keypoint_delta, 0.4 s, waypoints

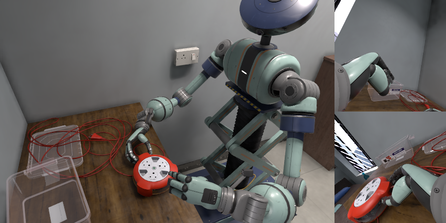R -96 667 645, 47 37 -80, -85 -4 -52, 49, tips 18 14 124, 21 77 125, 4 79 126, -13 73 121. L 16 492 408, -70 30 65, 66 62 43, 0, tips 21 -44 80, 17 -46 124, 6 -43 74, -10 -40 66. Camera 708, 0 57 82, 100 -1 0

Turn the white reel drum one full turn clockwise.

R517439464476545516500551533t501540488i499477495m500486497r501501501 L509510487504505503504505504t500500500i499499501m500500500r500500500
